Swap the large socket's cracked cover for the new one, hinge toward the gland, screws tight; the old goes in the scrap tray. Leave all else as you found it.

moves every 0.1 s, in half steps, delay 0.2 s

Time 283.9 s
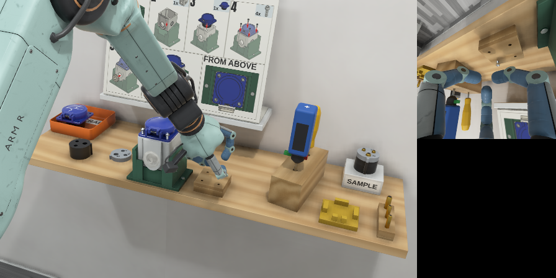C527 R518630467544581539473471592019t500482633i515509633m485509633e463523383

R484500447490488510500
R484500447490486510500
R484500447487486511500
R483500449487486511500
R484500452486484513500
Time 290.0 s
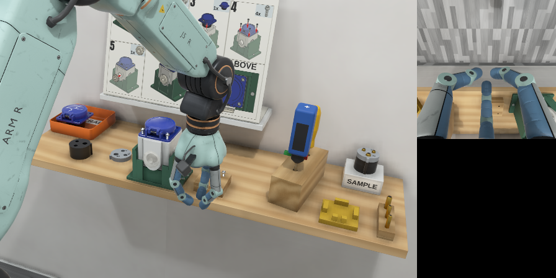C527 R508629436500600500433500574016t500484647i514508646m486508646e467517379

B562500500
B559500500
B553500500
B544500500
B533500500
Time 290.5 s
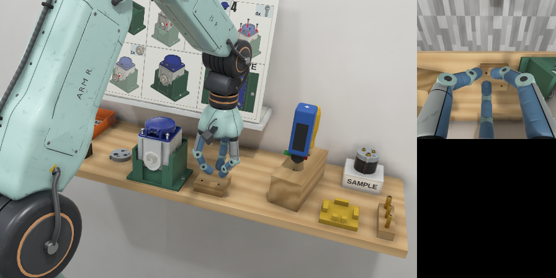C527 R517630467500600500433500574016t500484647i514508646m486508646e476517409

B519500500
hold
hold
hold
hold
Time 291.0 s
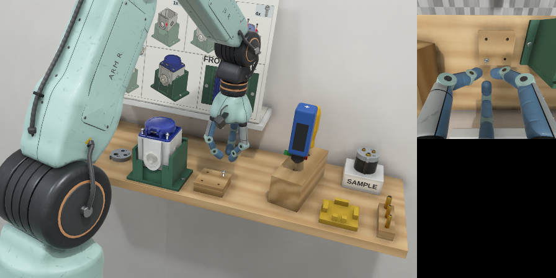C527 R522630482500600500433500574016t500484647i514508646m486508646e481517424

hold
hold
hold
R500508500489500503500
R501518503477500508500
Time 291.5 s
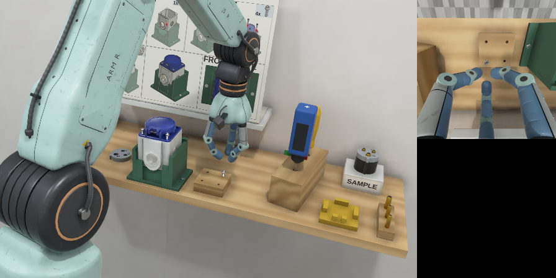C527 R522630481500600500433500574016t500484647i514508646m486508646e481517423

R502524504472500509500
R502522504474500508500
R502512501484500504500
R500504500
hold
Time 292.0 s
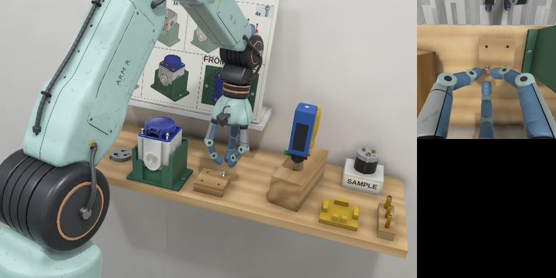C527 R522634481494598482432509573016t500484647i514508646m486508646e486524432

hold
hold
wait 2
R498500499
hold
hold
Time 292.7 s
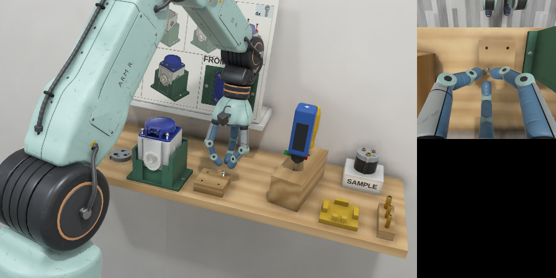C527 R522634481494598479432511573016t500484647i514508646m486508646e486525434

hold
R500514500
R500526500
R500528500499500502500
R501522498
R500512500
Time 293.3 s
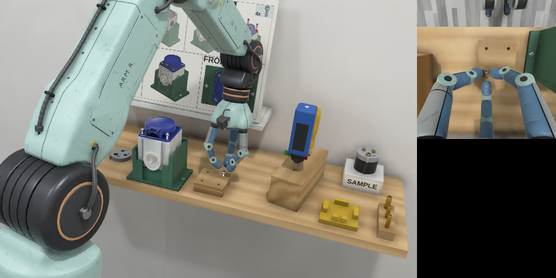C527 R522637481494598480432511573016t500484647i514508646m486508646e487526434

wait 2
Rt500501499
Rt500503499i498499499m502499499
Rt500503500i498499501m502499501
Rt500502499i498499499m502499499
Rm502499499
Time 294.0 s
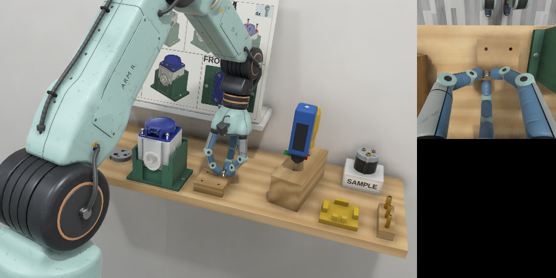C527 R522640481493598479432511573015t500485646i514508646m486508646e488528436

Rt500502499i498499499m502499499
hold
hold
hold
Ri498498499
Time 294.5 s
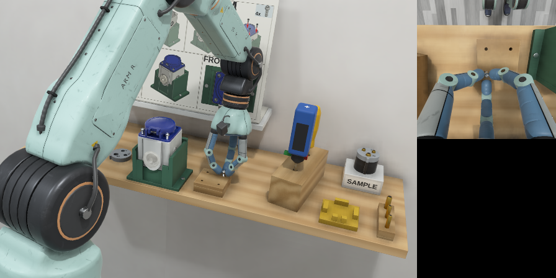C527 R522640481493598479432511573010t500487646i512507646m489507646e488528436

hold
Rm502499499
Ri499499500
R501498498
R501492498
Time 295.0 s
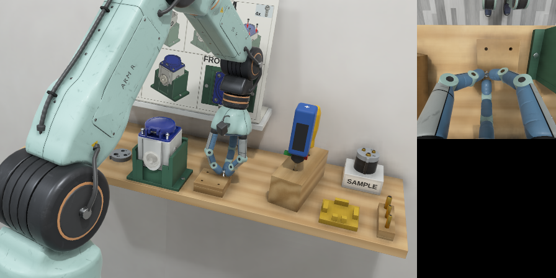C527 R522640481493598479432511573010t500487646i511507646m489507646e488528436

R500482500
R497468501m500499500
R492454502500504500500i499498499
R473438510500526500500
R455428518499548502500
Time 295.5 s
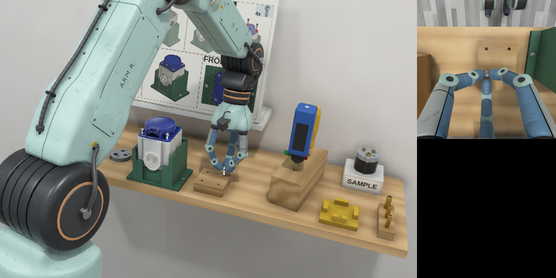C527 R521636481493598479432511573009t500487646i511507646m490506645e487526434

R444422521497558501500
R440424521497558501500i499499499
R439428523498560503500
R439436523498562503500
R445462519499558502500
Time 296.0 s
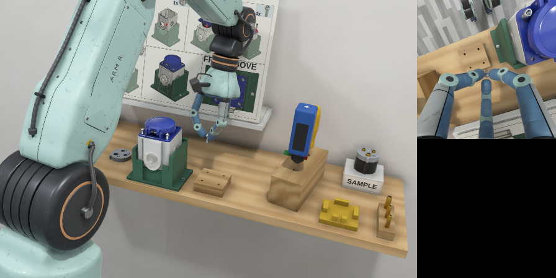C527 R509617485485597483467511594009t500487646i511507646m490506645e480519428

R452488516499548502500
R472512509499528502500
R491526504499510502500
R500520500
hold
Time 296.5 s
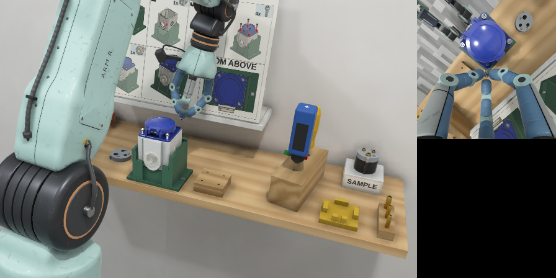C527 R496609490478597491511512599009t500487646i511507646m490506645e475515423

R500500500
hold
R500502500
R497504498
R492508498
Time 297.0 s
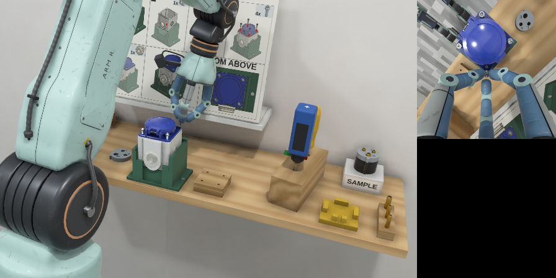C527 R496612490477597491512512599009t500487646i511507646m490506645e476516424

R492508498
R496506500
R498504499
R500502500
hold
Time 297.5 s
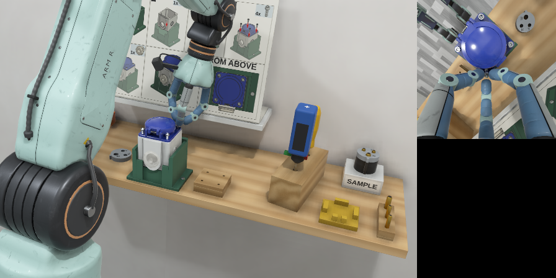C527 R494614490477597491512512599009t500487646i511507646m490506645e475516424

hold
hold
R500502500
R498504499
R498504499
R500502500
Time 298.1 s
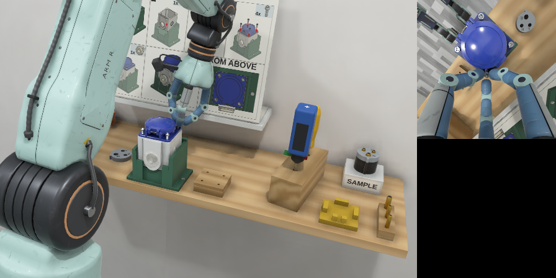C527 R494614490477597491512512599009t500487646i511507646m490506645e475516425

hold
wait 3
R500502500
R500504500
hold
hold
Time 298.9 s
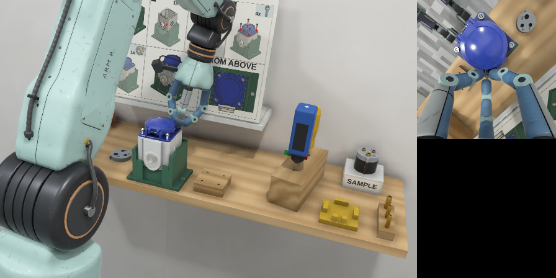C527 R494615490477597491512512599009t500487646i511507646m490506645e475516425

hold
R500502500i500498500
R502504501
hold
hold
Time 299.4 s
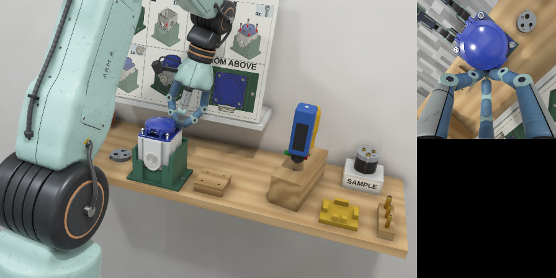C527 R494615490477597491512512599009t500487646i511507646m490506645e475516425

hold
R498502499i498499499
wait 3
R500498500
R500496500
R500494500
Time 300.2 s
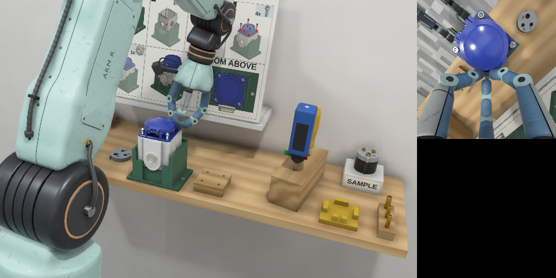C527 R494616490477597491512512599009t500487646i511507646m490506645e475516425

R500490500
R500488500
R502488501
R505490503
R509494505t500500501i500500501m500500501
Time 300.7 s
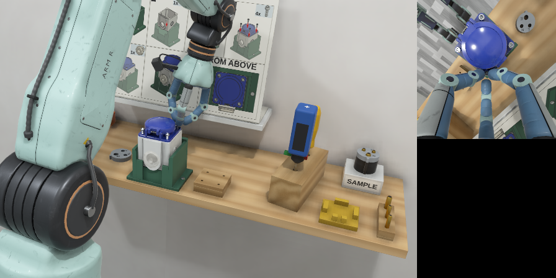C527 R494613490477597491512512599007t500488645i510506645m490506645e475516424

Rt500500501i499500500m501500500
R502498501t500501500
R500498500m501500500
Ri499499500m501499500
R500498500t500499501i502501501m498501501
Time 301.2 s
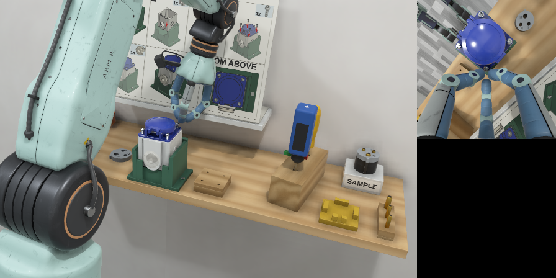C527 R495612490477597491512512599007t500488646i510506646m490506645e476516425

R503488499500498500500t500498501
R509478492501496498500t500494501i505503501m495503501
R529482468505488496500t500484500i514508500m486508500
R550490445507476492500t500494500i505503500m495503500
R561496433508472491500t500487500i513507500m488507500
R567498430508470491500t500496500i505503500m495503500
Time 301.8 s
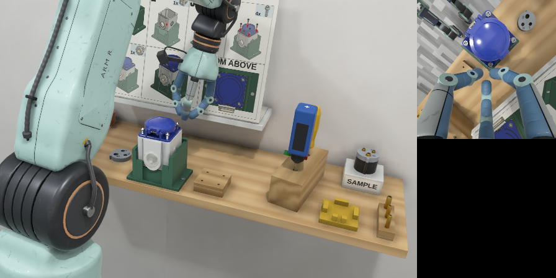C527 R499609487479597491508510599018t500482647i514508646m486508646e475514421

R568498429508468491500t500484500i514508500m486508500
R568498429506468490500t500496500i504503500m496503500
R567496428506470490500t500486500i512507500m488507500
R566498429507470488500t500496500i504503500m496503500
R565498431507470488500t500485500i514508500m486508500
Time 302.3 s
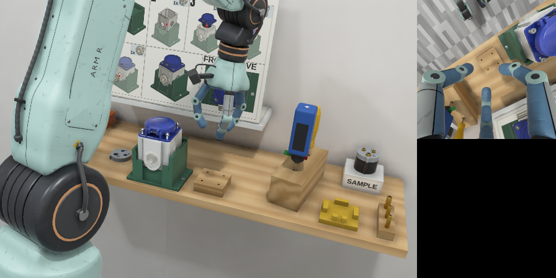C527 R517608469489599495480503598050t500466647i529516647m471516646e474509411

R561498438506472490500t500496500i504502500m496502500
R546498452504480493500t500486500i513507500m487507500
R529500468503488495500t500479500i519511500m481511500
R515500486502494497500t500468500i529517500m471517500
Rt500472499i523513500m477513500
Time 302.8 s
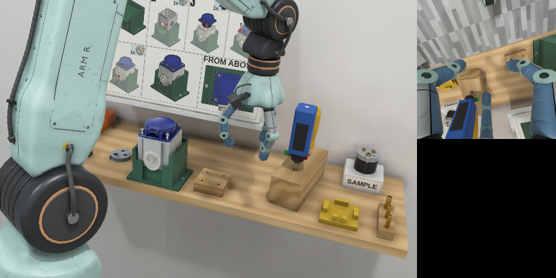C527 R533607452499600500457500590075t500454647i539523647m461522647e473507404

R500500500t500485500i516509499m484510499
Rt500493499i507504499m493504499
Rt500496499
Rt500497499
Rt500499500
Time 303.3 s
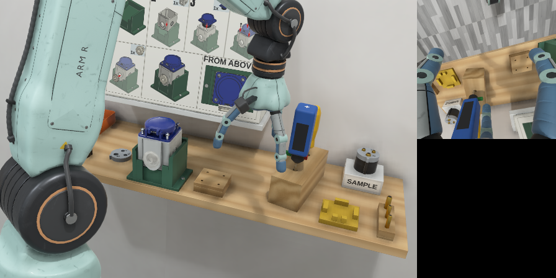C527 R535607450500600501454500589142t500420647i570540647m430541647e472506403

R501506503
R503520511
R507540520500502500500t500501500
R512558532500504500500
R517560531
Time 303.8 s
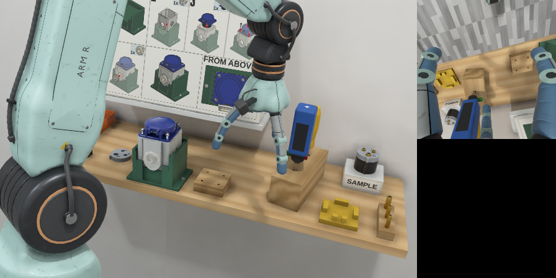C527 R535609451500600500454500589142t500417647i571541647m429541647e474507405

R522544517500502500500
R525522505
R524508495
R520500493
Rm497498500
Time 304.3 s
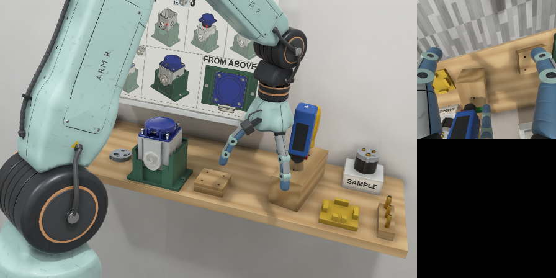C527 R540621457500600500456500590142t500418647i571541647m430541647e483512412

R495498501
R477492508
R479466513
R497426514m501500500
R514398512
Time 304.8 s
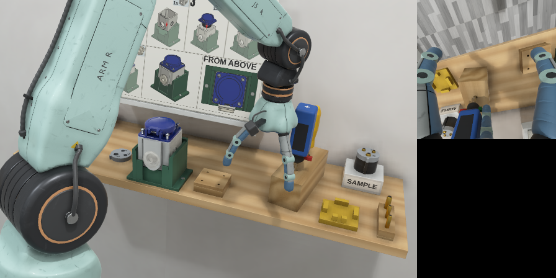C527 R541621456500600500456500590142t500418647i571541647m428541647e482512412

R519390511
R526398515499494502500t500505500i496498500m504497500
R538406522499484502500
R554434531500464500500t500512500i490494500m510494500
R571468541500440500500t500511500i490494500m509495500
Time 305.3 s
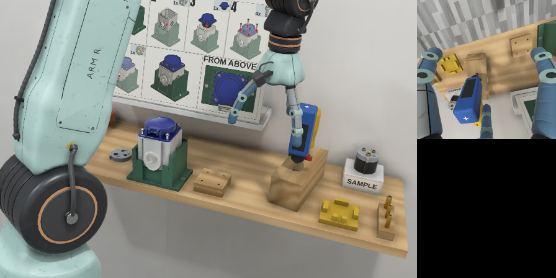C527 R543596460500600500455500589142t500419647i570540647m430541647e478509408

R571492541500436500500t500509500i490494500m509495500
R557502533500448500500t500506500i491495500m509495500
R533502519500468500500t500504500i490495500m509495500
R513502505t500505500i490494500m509495500
Rt500506500i490494500m509495500
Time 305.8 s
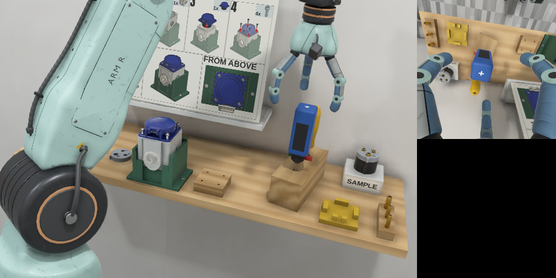C527 R559586469500600500421500561115t500434647i556532647m443533647e491517416

R500500500501500498500t500508500i490494500m509495500
Rt500508500i496498500m509495500
Rt500508500i496498500m504498500
Rt500508500i497499500m504498500
Rt500503500i499500500m500500499
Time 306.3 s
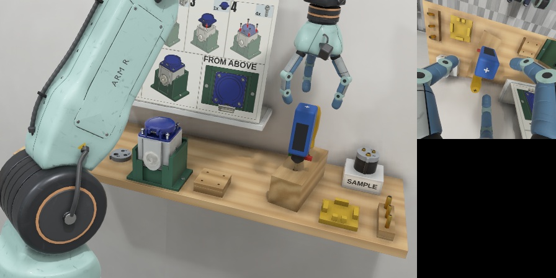C527 R560586470500600500417500556088t500444647i542525647m456525647e492518417

R500502500t500504499i489494498m511493498
R498512499t500508500i496497500m504497500
R498528496500502500500t500510500i496497500m504498500
R495554493500504500500t500505500i499499500m501500500
R494576494500504500500t500502500i496498500m504498500
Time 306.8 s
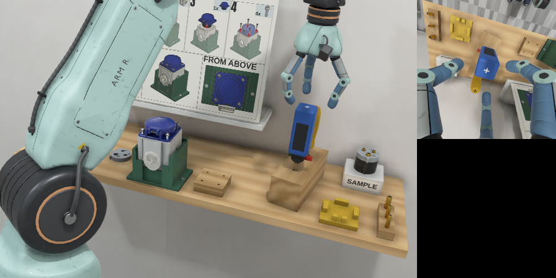C527 R560588470500600500417500556070t500452647i535521646m464520646e492518417

R496588495t500510498i486492497m514492497
R498588499t500504500i496498500m503498500
R500568500t500501500i503502500m497502500
R498546499t500498501i506503502m495503502
R501520503i504502501m497502501
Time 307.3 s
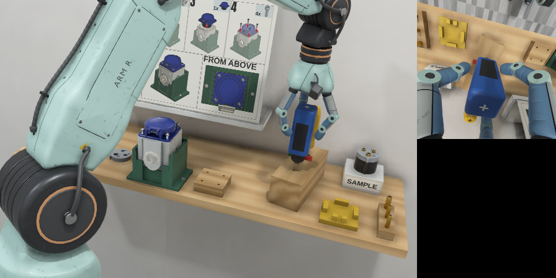C527 R560607469500600500419500558051t500464646i527516645m471516645e493519419

R503506506
R503500506m501500500
hold
hold
R500500500t500505500i496497500m504497500
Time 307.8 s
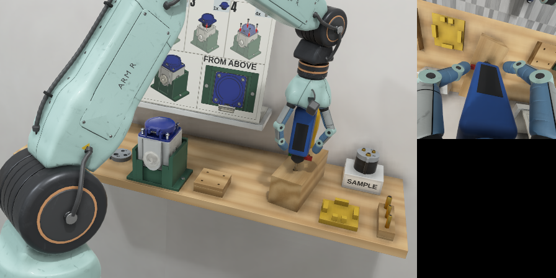C527 R560613470500600500419500558061t500462647i533519647m466520647e495521421

Rt500512500i489494500m511494500
Rt500512500i489494500m511493500
Rt500513500i489494500m511494500
Rt500504498i494496498m505497498
Rt500514494i481488491m518489491
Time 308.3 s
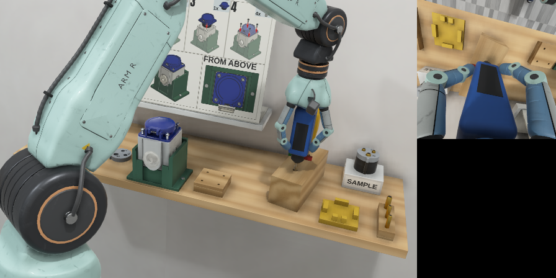C527 R560613470500600500419500558045t500471648i527516648m474515648e495521421

Rt500523488i469481481m530482482
Rt500528486i466480478m533481479
hold
R500498500m533483480
R500484500t500526487
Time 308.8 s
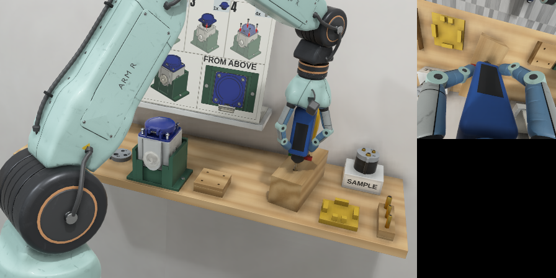C527 R560614470500600500419500558041t500472646i526515647m475514647e495521421

R500468500
R500450500
R500436500
R500430500
R500432500
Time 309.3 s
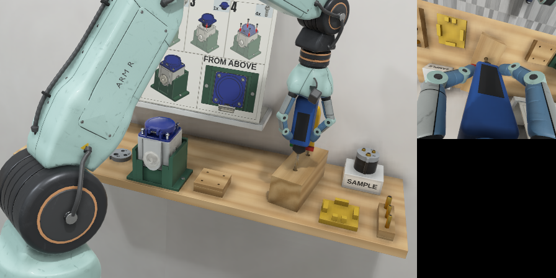C527 R560606470500600500419500558041t500473646i526516647m475514647e494520420

R496422500
R486414501
R454428504
R420454507
R399474507497498501500i467479479m533484480
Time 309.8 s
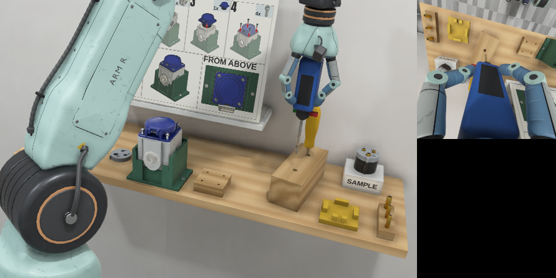C527 R558585470500600500419500558041t500473646i526516647m475514646e490517417

R395482507
R395484507497498501500
R396484505
R397484508499496502500
R397484508
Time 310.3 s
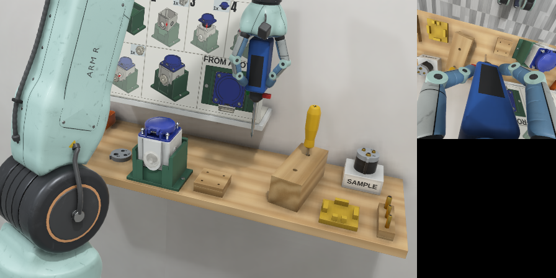C527 R530579472501600498418502557041t500473646i526515647m475514646e474509409

R398484506497498501500
R398484506496498502500
R399484507
R404486507499498502500
R424488505t500525488i467478478m533485480
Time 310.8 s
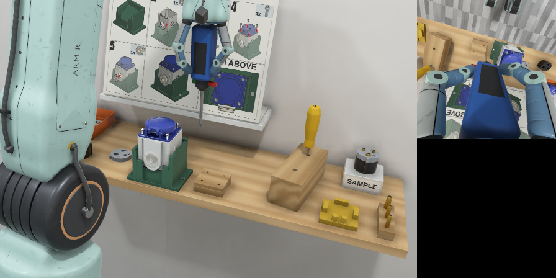C527 R502575473501600496417503555041t500473646i526515647m475514646e464504399

R450492504499498502500
R476496502
R492498502
hold
Ri465480478m531484482
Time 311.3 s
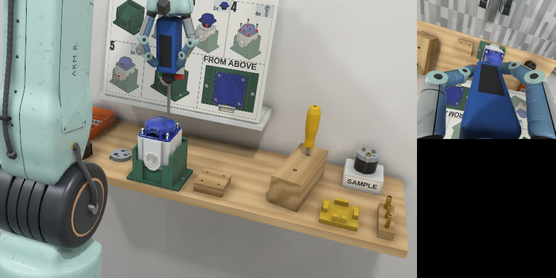C527 R488574474501600496416503554041t500473646i528514647m477515646e461503394

R500500500
R500510500499500502500
R502522501
R501530503499500502500
R501532503i464481478m531483482
R500530500
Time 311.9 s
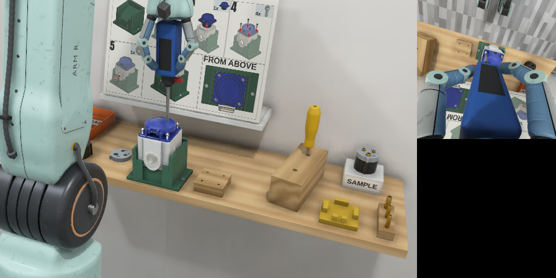C527 R488576474499600495416502554041t500473646i528514647m477515646e462503395

R500524500
R498518499
R498518499
R498520499499500502500
Rt500525488i465480480m530480481
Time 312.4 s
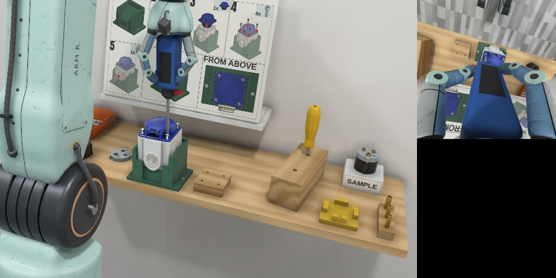C527 R488582475499600495416502554041t500474646i527515647m477515646e462504397

hold
R500518500
hold
R500520500
hold
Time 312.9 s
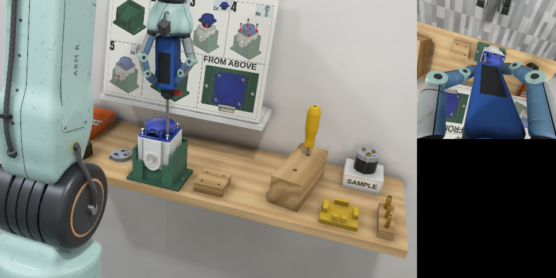C527 R487583475499600496416501554041t500474645i528515647m477515645e462504397

hold
hold
R500518500
hold
R500518500
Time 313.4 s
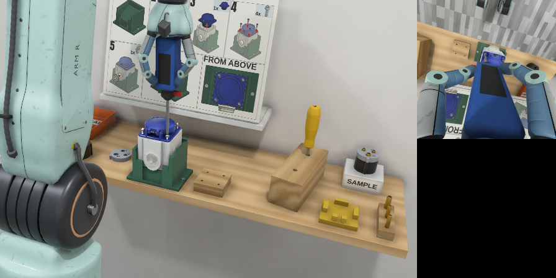C527 R488583475499600496416501554041t500474645i528515647m477515645e462504397

hold
R500518500
hold
hold
R498518499
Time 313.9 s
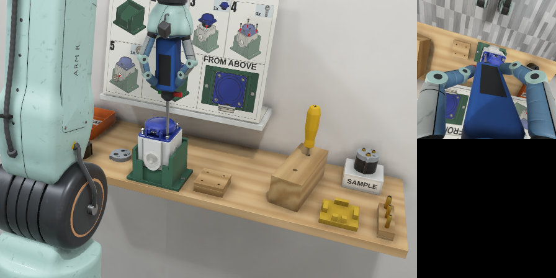C527 R488584475499600496416501554041t500474645i528515647m477515645e462504397

hold
hold
R500516500
R500516500
R500516500
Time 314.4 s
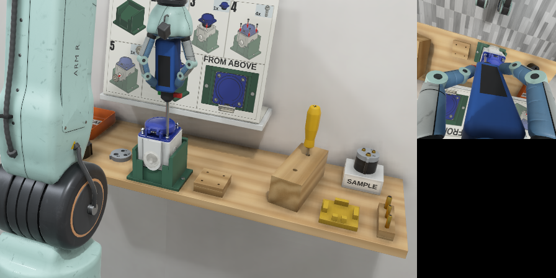C527 R487584474499600496416501554041t500474645i528515647m477515645e462504397

R500516500
hold
R500514500
R498514499i459486479m523477484
R497514498i454491478m517474485
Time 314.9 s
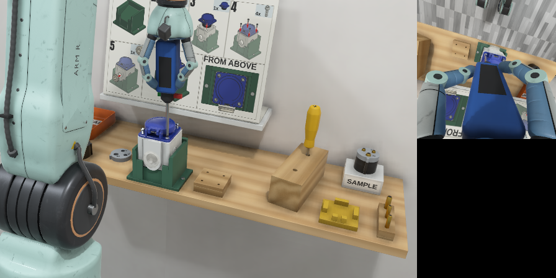C527 R488585475499600495415501553041t500474645i532511647m481518645e462504397

Ri454492478m517473485
Ri457486479m522477484
hold
hold
R497506501500496500500
R499498502501484503500
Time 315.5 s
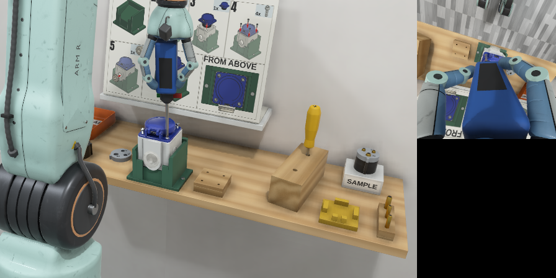C527 R488585474499600495415502552042t500474645i535509647m485520644e462504397

R499498502501476503500
R500498500502472501500
R498498499500474500500i460483479m526480482
R500498500500480500500
R500496500500484500500i463481479m528481480
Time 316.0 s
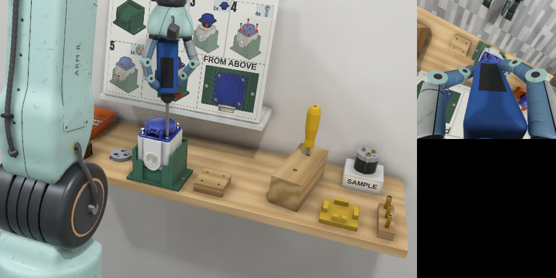C527 R488585475500600495406502535041t500474645i532512647m481517645e462504397

R501492498500486500500
R500488500500488500500i463481479m528482480
R500486500500490500500
R499478502
R496472507500502500500
